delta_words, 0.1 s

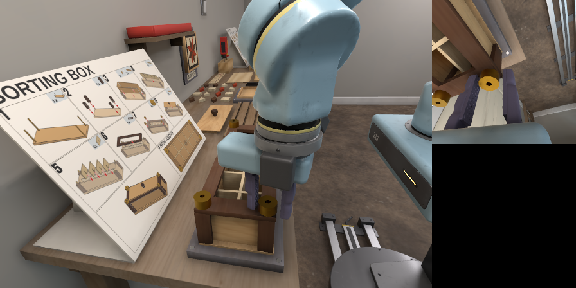R 68 213 231, 0 100 0, 88 0 -47, 32. Base. Camera 297, -3 46 89, 100 7 0

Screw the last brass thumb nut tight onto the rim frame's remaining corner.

R right 1 away 8 ccw 28
